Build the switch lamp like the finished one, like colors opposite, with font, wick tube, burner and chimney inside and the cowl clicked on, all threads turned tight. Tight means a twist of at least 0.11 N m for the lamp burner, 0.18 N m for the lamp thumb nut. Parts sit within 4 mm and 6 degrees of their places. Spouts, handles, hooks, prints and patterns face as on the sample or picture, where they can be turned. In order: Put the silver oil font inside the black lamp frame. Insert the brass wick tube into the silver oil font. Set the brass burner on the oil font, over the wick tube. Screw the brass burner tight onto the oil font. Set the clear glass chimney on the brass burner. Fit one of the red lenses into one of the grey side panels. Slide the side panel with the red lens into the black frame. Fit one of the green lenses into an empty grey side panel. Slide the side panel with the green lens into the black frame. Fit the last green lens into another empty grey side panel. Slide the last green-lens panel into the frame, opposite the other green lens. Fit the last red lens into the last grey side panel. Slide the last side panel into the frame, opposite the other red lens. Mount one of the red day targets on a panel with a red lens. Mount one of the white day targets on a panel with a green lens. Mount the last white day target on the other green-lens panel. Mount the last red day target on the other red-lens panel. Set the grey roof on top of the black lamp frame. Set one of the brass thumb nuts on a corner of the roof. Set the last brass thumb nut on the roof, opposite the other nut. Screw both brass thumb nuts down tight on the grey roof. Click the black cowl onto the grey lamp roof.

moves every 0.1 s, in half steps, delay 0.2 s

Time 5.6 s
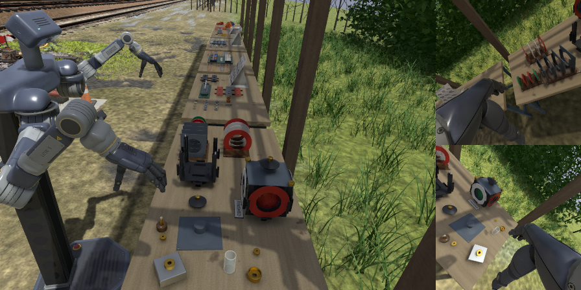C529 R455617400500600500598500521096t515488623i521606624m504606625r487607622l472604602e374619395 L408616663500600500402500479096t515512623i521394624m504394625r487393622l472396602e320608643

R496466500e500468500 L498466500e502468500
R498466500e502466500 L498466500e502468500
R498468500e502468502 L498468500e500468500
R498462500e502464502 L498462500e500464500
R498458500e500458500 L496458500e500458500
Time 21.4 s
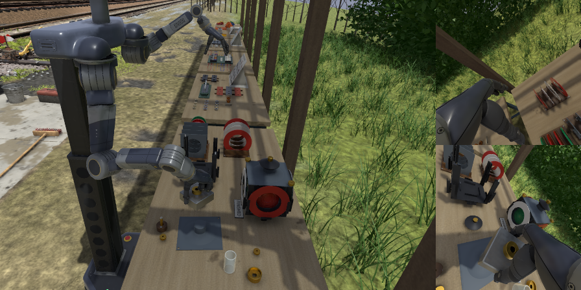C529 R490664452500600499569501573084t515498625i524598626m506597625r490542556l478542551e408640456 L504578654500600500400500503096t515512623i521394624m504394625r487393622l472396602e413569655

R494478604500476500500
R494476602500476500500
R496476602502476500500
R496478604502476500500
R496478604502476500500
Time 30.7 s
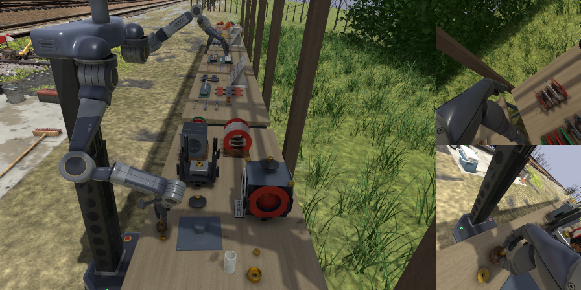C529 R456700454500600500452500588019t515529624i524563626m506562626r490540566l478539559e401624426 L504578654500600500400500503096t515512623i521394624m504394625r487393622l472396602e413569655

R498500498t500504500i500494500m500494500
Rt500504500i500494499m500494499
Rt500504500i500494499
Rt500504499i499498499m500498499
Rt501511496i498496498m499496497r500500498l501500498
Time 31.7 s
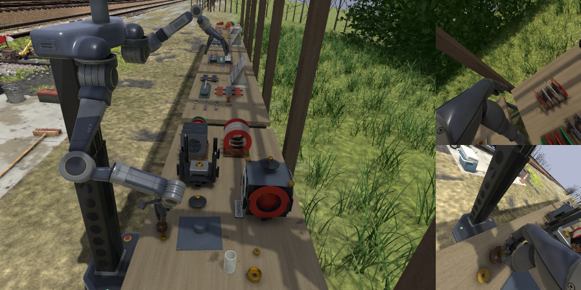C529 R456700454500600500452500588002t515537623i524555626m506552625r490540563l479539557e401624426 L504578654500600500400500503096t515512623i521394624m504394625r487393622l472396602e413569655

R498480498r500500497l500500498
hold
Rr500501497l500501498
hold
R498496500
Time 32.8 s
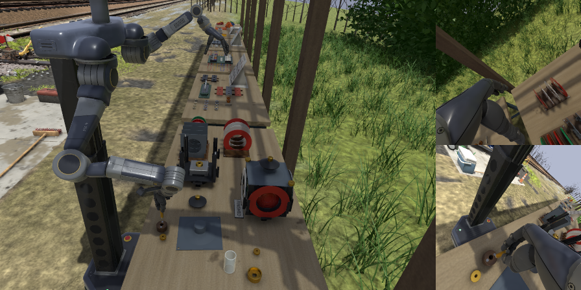C529 R457685456500600500454500589001t515537623i525554626m506552625r490542556l478542551e398621423 L504578654500600500400500503096t515512623i521394624m504394625r487393622l472396602e413569655

R528450583502530500500
R532466591502532500500
R534474593502534500500
R534476595502534500500
R534476595502534498500
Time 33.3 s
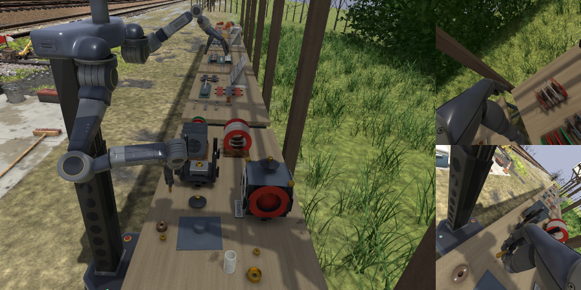C529 R464669475500600501475499597001t515537623i525554626m506552625r489543556l478542551e402625427 L504578654500600500400500503096t515512623i521394624m504394625r487393622l472396602e413569655

R534476595502534498500m499495498
R534476595502534500500
R534476595502534500500
R534478593502534498500
R534478593502534498500i496489495
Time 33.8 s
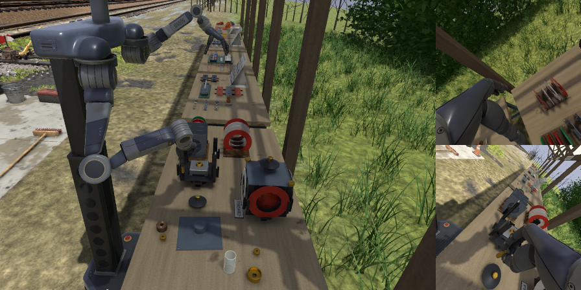C529 R473662501500600502507498600001t515537623i525554626m506552625r489543556l478542551e411632438 L504578654500600500400500503096t515512623i521394624m504394625r487393622l472396602e413569655

R534480593502534498500
R534486593502532498500
R530506587502530498500
R528530577502528498500
R521556554502522498500
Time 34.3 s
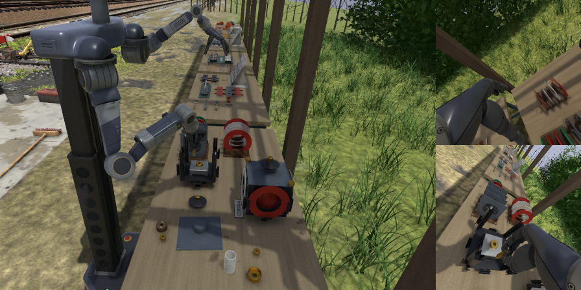C529 R483657527501600503537497593000t515537623i524555626m505550624r489543556l478542551e426635449 L504579655500600500400500503096t515512623i521394624m504394625r487393622l472396602e413569655

R511574532502514498500e488510522
R504570512
R502552500500502498500
R500528496
R498510496i497487495m501497499
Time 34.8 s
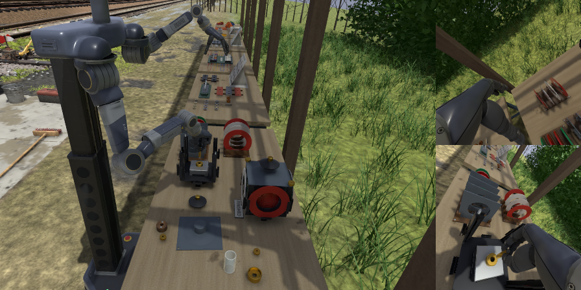C529 R488671541502600504552496585000t515537623i524555626m505550624r489543556l478542551e428637456 L504579655500600500400500503096t515512623i521394624m504394625r487393622l472396602e413569655

hold
hold
hold
R496502496502500498500
R494508494506500498500
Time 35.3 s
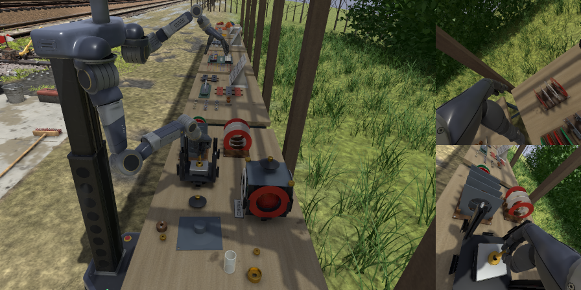C529 R488675541502600504552496585000t515537623i524555626m506550625r489543556l478542551e426637457 L504579655500600500400500503096t515512623i521394624m504394625r487393622l472396602e413569655

R494510494506500498500
R494510496
R496510496
R498510498
R498508498
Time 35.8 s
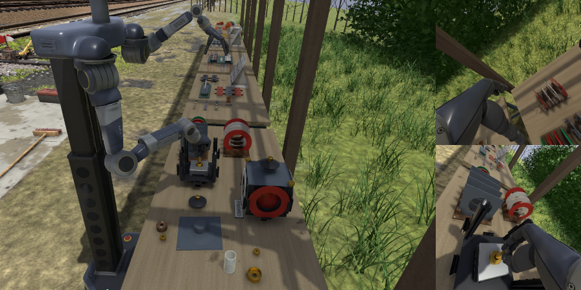C529 R488677541504600507552492585000t515537623i524555626m506550625r489543556l478542551e422639457 L504578654500600500400500503096t515512623i521394624m504394625r487393622l472396602e413569655

hold
R496502498
Rt500513496i497487495m500499499
hold
hold
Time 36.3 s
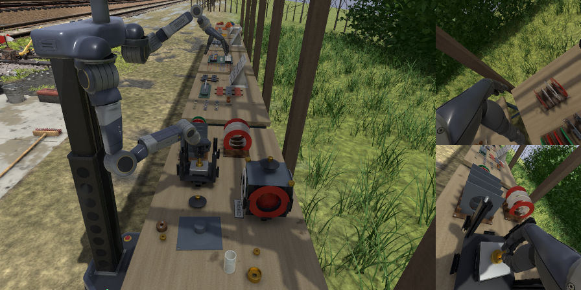C529 R488679541504600507552492585000t516537623i524555626m506550625r489543556l478542551e421639458 L504579655500600500400500503096t515512623i521394624m504394625r487393622l472396602e413569655

R498512498
R498524498
R498528498502500500500
R498524496
R498518498
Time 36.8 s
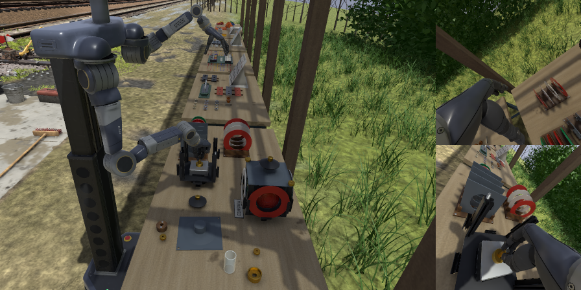C529 R488682541504600506552493585000t515538624i524555626m506551625r489543556l478542551e421639458 L504579655500600500400500503096t515512623i521394624m504394625r487393622l472396602e413569655

R496512498
R498506498
hold
hold
hold
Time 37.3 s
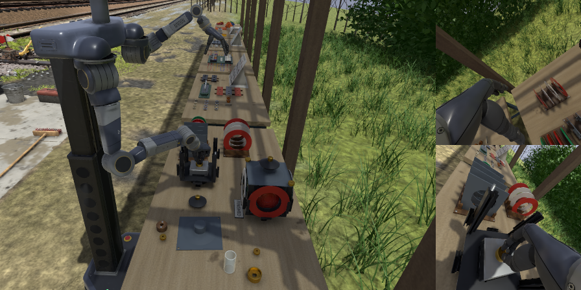C529 R488686541504600507552492585000t515538623i524555626m506551625r489543556l478542551e419639459 L504578655500600500400500503096t515512623i521394624m504394625r487393622l472396602e413569655

R498502498t500506498i498493497m500499499
R498500498t499500500i500499500m500499500
Rt500498500i500501500m500502500
Rt500497500i500502500m500503500
Rt500496500i499503499m500505500
Rt500491501i499509499m500512501r500499502l500499501
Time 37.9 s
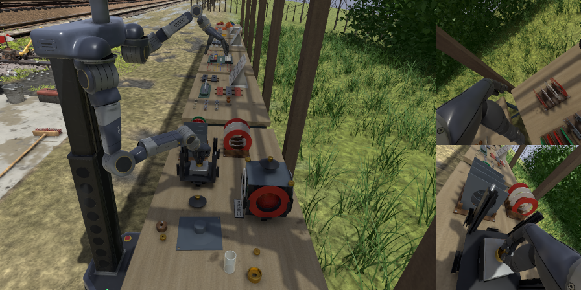C529 R488686541504600507552492585003t515537623i525558627m506552625r489543556l478542551e419639459 L504579655500600500400500503096t515512623i521394624m504394625r487393622l472396602e413569655

Rt499489501i499508498m500513500r501496504l501497503
Rt499488501i500505499m500508500r500499505l500499504
Rt500496501i501500500m500502500r500499503l501499503
Rt500502500i500499500r500501505l500501504
R498488498t500504500l501499504
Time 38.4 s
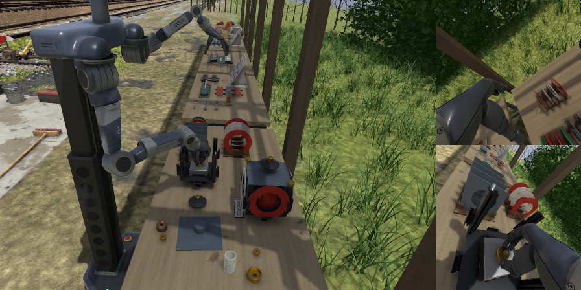C529 R488686541504600507552492585025t515525624i524566625m506565625r490541560l478540554e419639459 L504579655500600500400500503096t515512623i521394624m504394625r487393622l472396602e413569655

R496468498i500499500l501499504
R498444498t500502500r500500502
R498424496l500500501e528490485
R498410498r500499501
R498404498r500499501
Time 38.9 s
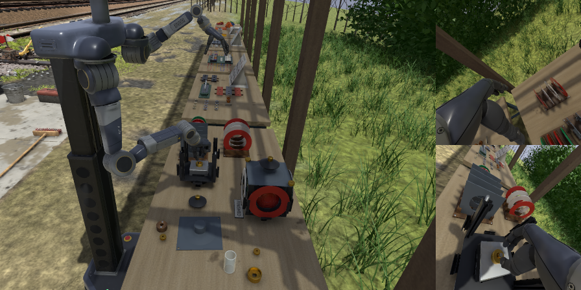C529 R488678541504600507552492585020t515529624i524564625m506565625r490541565l479539559e420639458 L504578655500600500400500503096t515512623i521394624m504394625r487393622l472396602e413569655

R498404498
R498408498
R496422498
R496442498
R498466498
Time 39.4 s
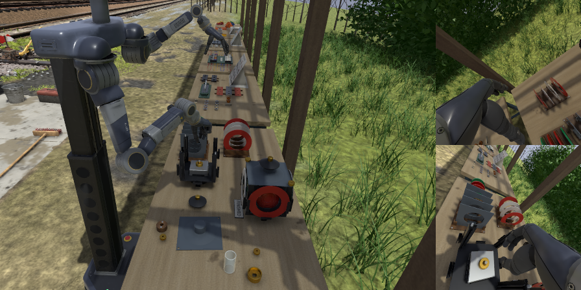C529 R488653541504600507552492585020t515529624i524564625m506565625r490540566l478539559e433635455 L504579655500600500400500503096t515512623i521394624m504394625r487393622l472396602e413569655

R498486498
hold
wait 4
R498500496
hold
hold
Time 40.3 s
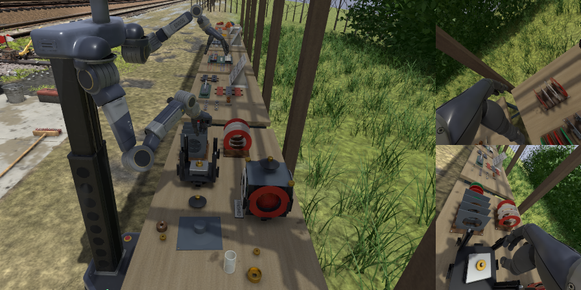C529 R488647541504600507552492585020t515529624i524564625m506565625r490540566l478539559e438632454 L504579655500600500400500503096t515512623i521394624m504394625r487393622l472396602e413569655

hold
R496498498
Re512500496 L498496498e504502500
R498498498e520506494 Le506504500
Re522512498 Le508506500
R498496498e524516500 Le510508500
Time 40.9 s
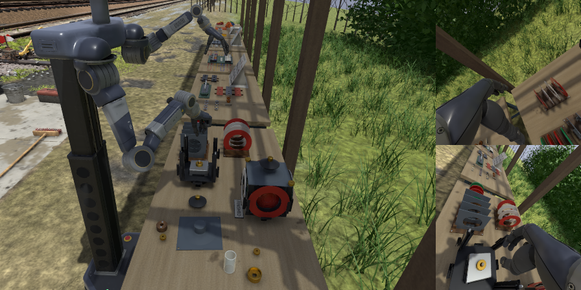C529 R487647540504600507552492585020t515529624i524564625m506565625r490540566l478539559e438632454 L504578655500600500400500503096t515512623i521394624m504394625r487393622l472396602e413569655

Re528518501 Le510512498
Re530520501 Le512512498
Re532520501 Le512512498
Re532520501 Le512512496
Re530518503 Le512512496
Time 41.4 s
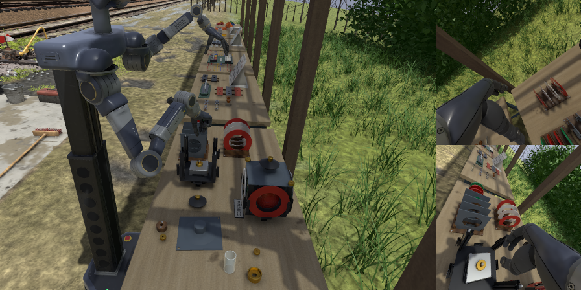C529 R488646540504600507552492585020t515529624i524564625m506565625r490540566l478539559e445637453 L504578655500600500400500503096t515512623i521394624m504394625r487393622l472396602e415572655

R498500498e526516503 Le510510496
Re522512502 L496498496e510508496
Re516510502 Le508508498
L496500498
hold
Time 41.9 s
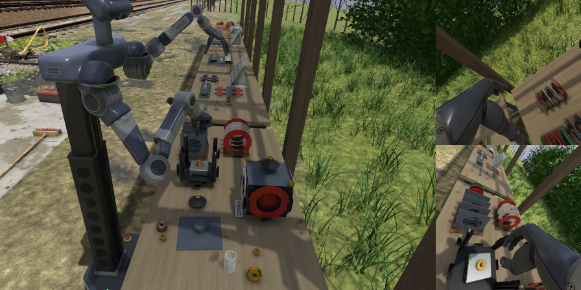C529 R488647540504600507552492585020t515529624i524564625m506565625r490540566l478539559e452642454 L504578654500600500400500503096t515512623i521394624m504394625r487393622l472396602e418575654

hold
hold
hold
Re506502500 Le504502498
L498504498
Re514506502 L498512496e504514500
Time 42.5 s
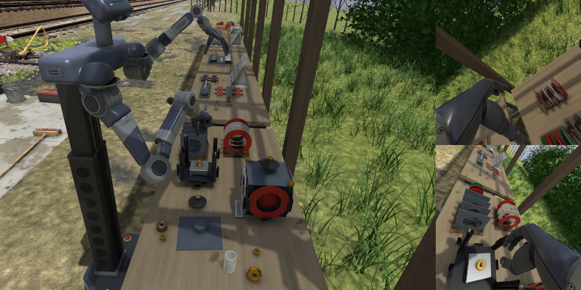C529 R488646541504600507552492585020t515529624i524564625m506565625r490540566l478539559e453643454 L504579655500600500400500503096t515512623i521394624m504394625r487393622l472396602e418576654

R498496498e520510504 L498520496e504524500
Re524512506 L496528498e502530500
Re526512505 L496530498e502532500
Re526514505 L496534498e502536500
Re526514507 L498536498e504538500
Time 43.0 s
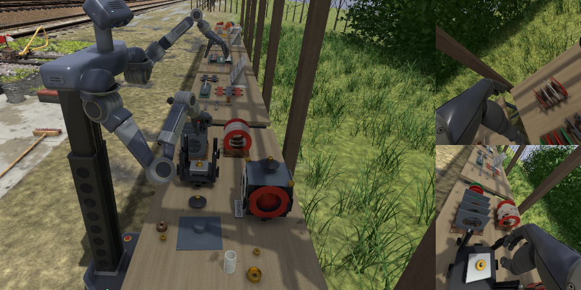C529 R488646541504600507552492585020t515529624i524564625m506565625r490540566l478539559e457645455 L504584655500600500400500503096t515512623i521394624m504394625r487393622l472396602e418580654

R498500496e526512507 L498534498e504536500
Re524512506 L498532496e502534500
Re518510506 L496526496e502528500
R496500498e512506504 L496518498e502522500
Re508504502 L496510498
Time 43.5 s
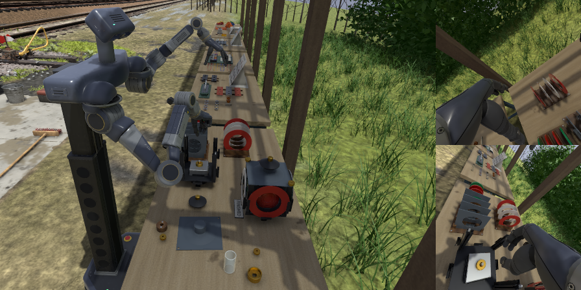C529 R488646540504600507552492585020t515529624i524564625m506565625r490540566l478539559e463649456 L504594655500600500400500503096t515512623i521394624m504394625r487393622l472396602e418590654

hold
hold
hold
hold
R509504474500506500500t500494500i500505500m500505500
R517510448500512500500t500486500i500514500m500514500
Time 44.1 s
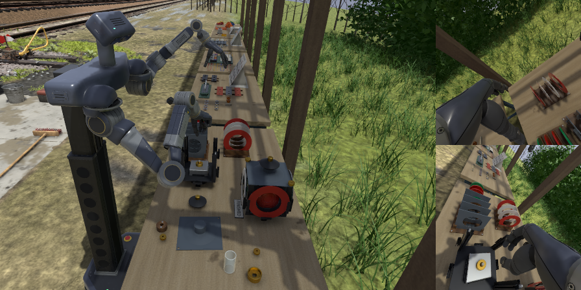C529 R488646540504600507552492585020t515529624i524564625m506565625r490540566l478539559e465650457 L504596655500600500400500503096t515512623i521394624m504394625r487393622l472396602e418593654

R523514426500514500500t500479500i500521500m500521500
R530516415498516500500t500479500i500521500m500521500
R534516407498520502500m500513500
R536518403500522502500
R536518401500522502500e453518459
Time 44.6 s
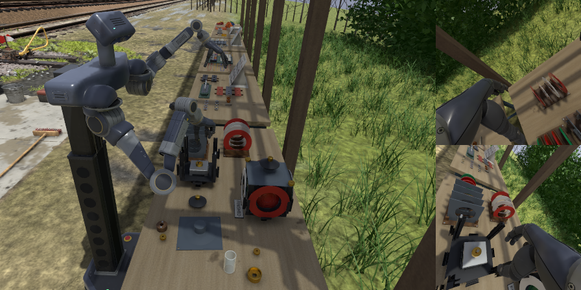C529 R493649526504600506561492579059t515510625i524584626m506585625r490540566l478539559e458654449 L504596654500600500400500503096t515512623i521394624m504394625r487393622l472396602e418593654

R536518401498520500500e455512463
R536518401498520500500e459510471
R536518401498520502500
R536520399498522502500
R536520401498522500500
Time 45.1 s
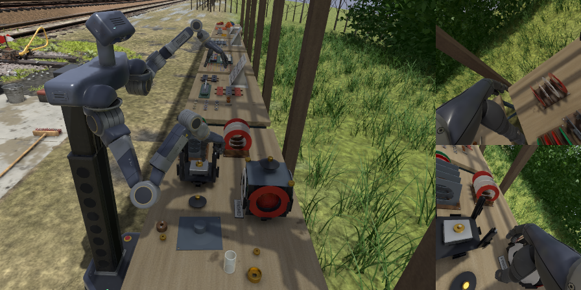C529 R504654500504600505575494566072t515503624i524590625m506590625r490540566l478539559e445659439 L504596655500600500400500503096t515512623i521394624m504394625r487393622l472396602e418593654

R536518401498520500500
R536518401498520502500
R538518401498522500500e484492480
R538518401498522500500
R536518401498520500500
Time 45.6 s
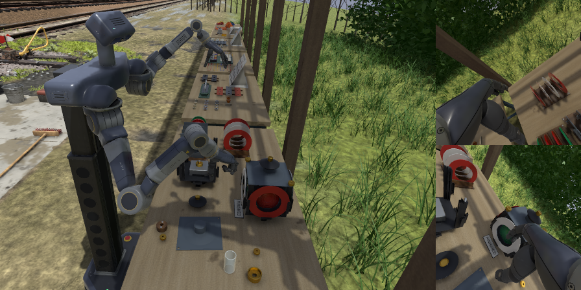C529 R514660473503600503587496550072t515503624i524590625m506590625r490540566l478539559e438661434 L504596655500600500400500503096t515512623i521394624m504394625r487393622l472396602e418593654

R536518401500520500500
R536518401500522500500
R536518401498522502500
R536518401498522502500
R536518403498522500500e510476480
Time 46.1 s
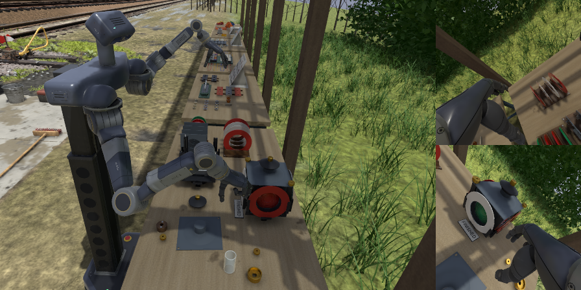C529 R525665446502600503595497531072t515503624i524590625m506590625r490540566l478539559e436658430 L504596654500600500400500503096t515512623i521394624m504394625r487393622l472396602e418593654

R536520403498520500500
R536526403498520500500
R534538409498520500500
R532554419498520500500
R525572432498516500500
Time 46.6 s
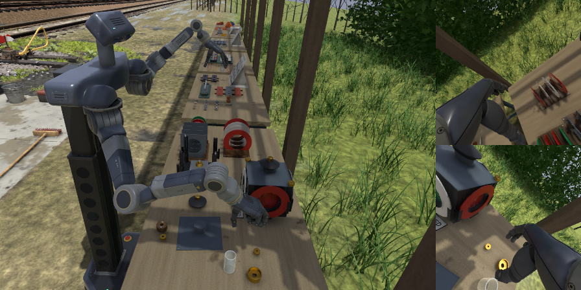C529 R535671419501600501599499512072t515503624i524590625m506590625r490540566l478539559e440651425 L504596654500600500400500503096t515512623i521394624m504394625r487393622l472396602e418593654

R519586450498512498500
R511594468498508498500
R504592484498506498500
R502574496
R500554500
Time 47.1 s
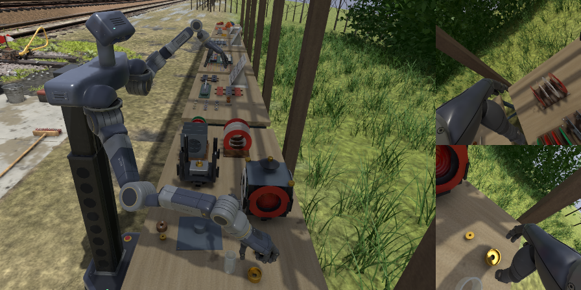C529 R542692402500600500600500499072t515503624i524590625m506590625r490540566l478539559e444650427 L504596654500600500400500503096t515512623i521394624m504394625r487393622l472396602e418593654

R498526502500500500500
hold
R498498500
hold
hold
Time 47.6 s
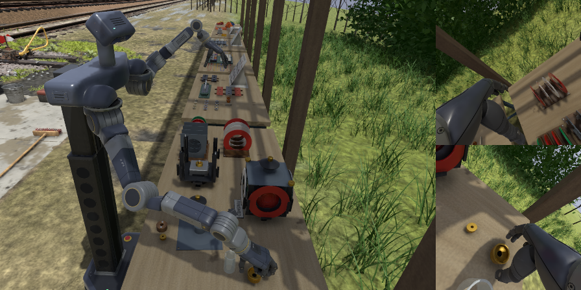C529 R542704401501600500600499497072t515503624i524590625m506590625r490540566l478539559e445652430 L504596654500600500400500503096t515512623i521394624m504394625r487393622l472396602e418593654

hold
hold
R498498502
hold
R498498502
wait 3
R498508502t500508500i500491500m500492500e500496496
R498516504t500512500i500488500m500488500
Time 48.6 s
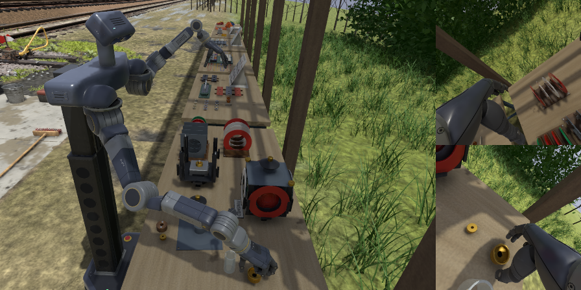C529 R542704402501600500600499497072t515503624i524590625m506590625r490540566l478539559e445652430 L504596654500600500400500503096t515512623i521394624m504394625r487393622l472396602e418593654

R496522502t500512500i500488500m500488500
R498522502t500511500i500488500m500488500
R498516500t500509500i500495500m500495500
R498508500t500498500i499500500m500495500
R496506500t501508498i499496499m500496498r500500499l500500499
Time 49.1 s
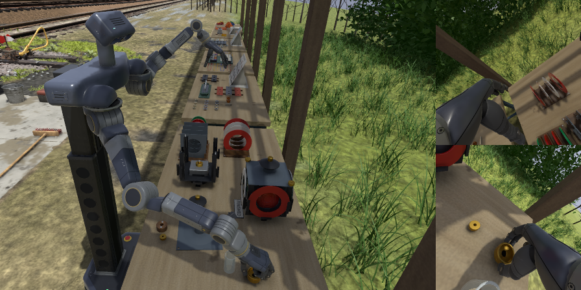C529 R542708402501600500600499497044t515516625i524576626m506575626r490540566l478539559e445653430 L504596654500600500400500503096t515512623i521394624m504394625r487393622l472396602e418593654

Rt502519496i499489498m500491497r500500497l501500497
Rt502529493i499485497m500488496 L498500498
Rr500500497l501501497
Rt502529493i498484497m500486496r500500497l501501497
Rt503528493
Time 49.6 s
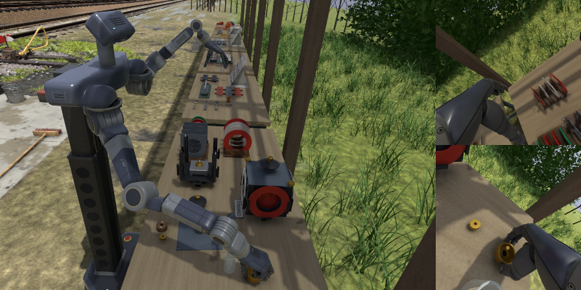C529 R542709402501600500600499497041t515518624i524574625m506574625r490540563l479539557e445653430 L504596654500600500400500503096t515512623i521394624m504394625r487393622l472396602e418594654

Rr500500497l500500498
R498498500
R498490500t503529493i498485497r500501497l500500498
R498482500
R498472498500500500500
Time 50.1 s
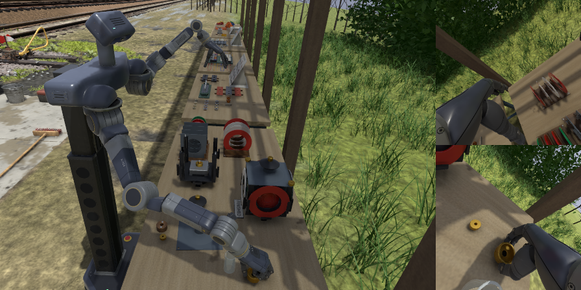C529 R542709402500600500600500497041t515517624i524574625m507573625r490540559l479540554e445653430 L504596654500600500400500503096t515512623i521394624m504394625r487393622l472396602e418594654

R498468498r499501498l500501499
R498476500
hold
hold
Rt503529492r500502499l500501499
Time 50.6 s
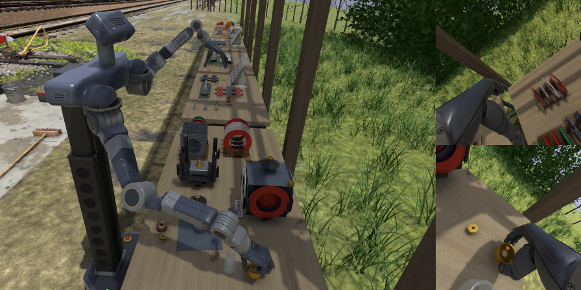C529 R542703402500600500600500497041t515517624i524574626m507573625r490542557l478541552e444652429 L504596654500600500400500503096t515512623i521394624m504394625r487393622l472396602e418594654

hold
R498490500e502490498 L496492500e502492500
R498478500e502478498 L496480500e502480500
R498466500e504466500 L496466500e504468500
R498456500e504458500 L496456500e504458500
R498446500e502456500 L498448500e506452498
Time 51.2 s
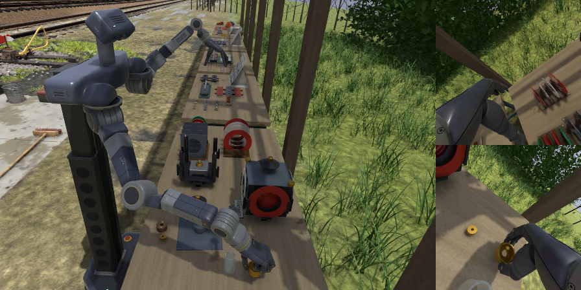C529 R542700402500600500600500497041t515518624i524574626m507573625r490543556l478542551e444650429 L504593654500600500400500503096t515512623i521394624m504394625r487393622l472396602e418592654

R496448500e502456498 L498448498e506452498
R498454500e502456500 L498454498e504456500
R498458500e504456502 L496460500e504460500
R498458500e504456502 L496460500e502460500
R498458500e504456500 L498458500e502458500
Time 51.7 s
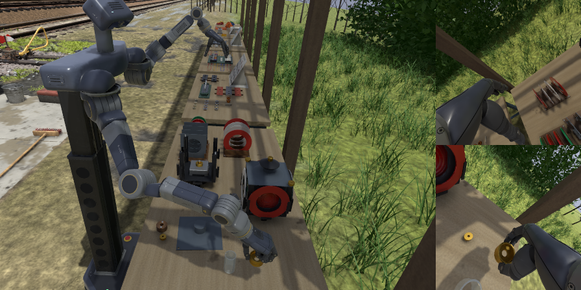C529 R542687402500600500600500497041t515518624i524574626m507573625r490543556l478542551e444639429 L504580654500600500400500503096t515512623i521394624m504394625r487393622l472396602e419579654

R498458500e502458500 L498458500e504458500
R498458500e502458500 L496460498e504460500
R496458500e502458500 L496458498e504460500
R496458500e502456500 L496458500e504460500
R498458500e504456500 L498458500e504458500
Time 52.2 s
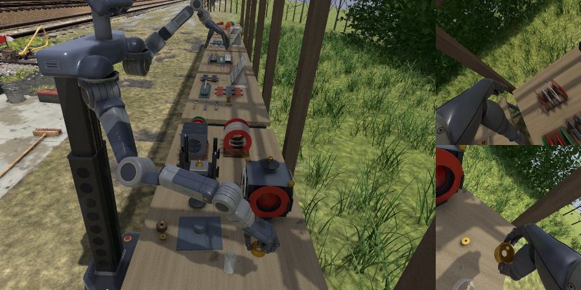C529 R542676402500600500600500497041t515518624i524574626m507573625r490543556l478542551e444628429 L504569654500600500400500503096t515512623i521394624m504394625r487393622l472396602e419568654

R498458500e504458502 L498460500e502460500
R498462500e504458502 L496464500e502462500
R498472500e504462502 L496474500e498470502
R498486500e504476502 L496486500
hold
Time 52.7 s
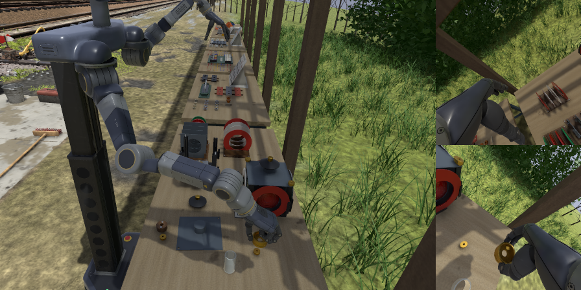C529 R542666402500600500600500497041t515518624i524574626m507573625r490543556l478542551e444616429 L504559654500600500400500503096t515512623i521394624m504394625r487393622l472396602e418557654

hold
hold
hold
R494476506500498500500
R490458516500494500500
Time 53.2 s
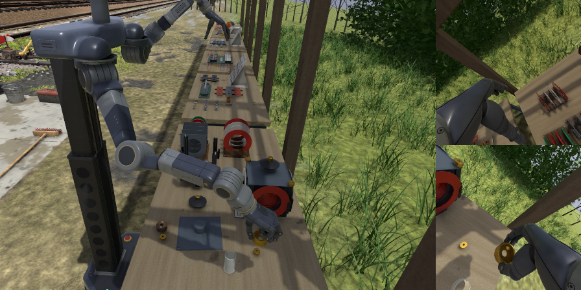C529 R543665402500600500600500497041t515518624i524574626m507573625r490543556l478542551e444614429 L504558654500600500400500503096t515512623i521394624m504394625r487393622l472396602e418555654

R481460540500488500500
R471474563500480500500
R464484581500472500500
R462488591500468500500
R462488597502466500500
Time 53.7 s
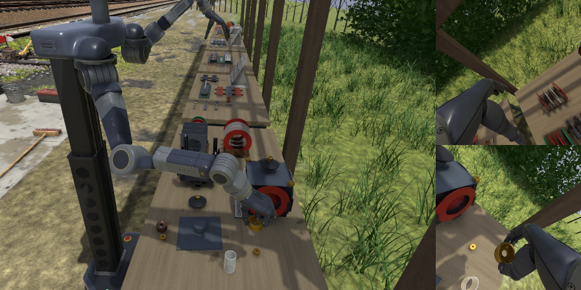C529 R538658413500600500600500509041t515518624i524574626m507573625r490543556l478542551e440617429 L504558654500600500400500503096t515512623i521394624m504394625r487393622l472396602e418555654

R460488599502466500500e476524514 L498498498
R458490597500466502500
R458490597500466502500
R460490597502466500500
R460490599502466500500
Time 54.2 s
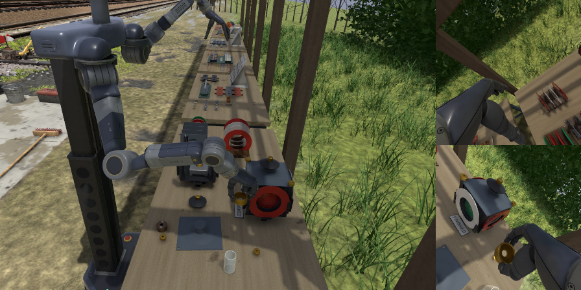C529 R528655439500600499592500539041t515518624i524574626m507573625r490543556l478542551e432625434 L504558654500600500400500503096t515512623i521394624m504394625r487393622l472396602e418555654

R460490599500468502500
R460490597500468502500e496508514
R460490597502466500500e498506512
R460490597502466500500t504529492i498484496m499487496e504506512
R458490595500466500500e508504514
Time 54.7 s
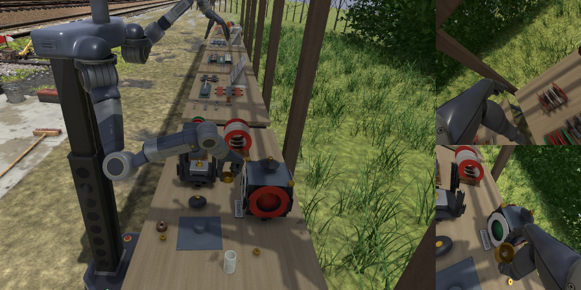C529 R517653466500600499575500566041t515518624i524574626m507573625r490543556l478542551e429630440 L504558654500600500400500503096t515512623i521394624m504394625r487393622l472396602e418555654

R460488595500466500500e512502514
R460488597502468500500e518500512
R460490597502468502500
R460490595500468502500
R460490595500466500500t501528493m500487497
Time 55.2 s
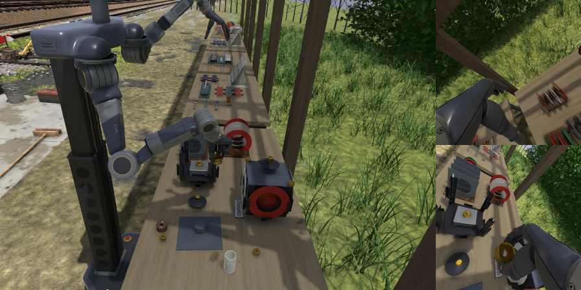C529 R507650494501600500551500586041t517518624i524574626m506573625r490543556l478542551e431631444 L504558655500600500400500503096t515512623i521394624m504394625r487393622l472396602e418555654

R458490597502466500500
R458490597502466500500
R460496595502466500500
R462510593500466500500t501527493i498485496m500488496
R464532585500468500500e531492529
